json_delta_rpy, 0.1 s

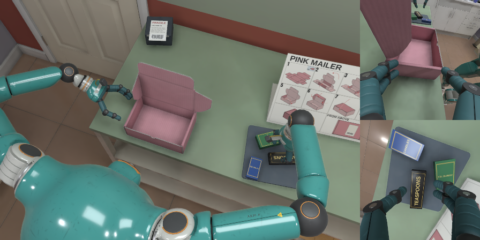R 502 -438 96, -1 1 -100, 84 53 0, 54, tips 0 -36 145, 12 35 147, -12 35 147. L 427 171 106, 3 -85 -52, -99 -10 10, 88, tips 0 53 145, 12 -52 146, -12 -52 146. Base. Camera -34 -305 1232, 39 20 -90, 41 -91 -2

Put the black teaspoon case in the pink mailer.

{"right": {"position": {"x": 2.8, "y": -11.7, "z": -2.3}, "rotation": {"roll": 0.1, "pitch": 0.1, "yaw": -2.0}}}
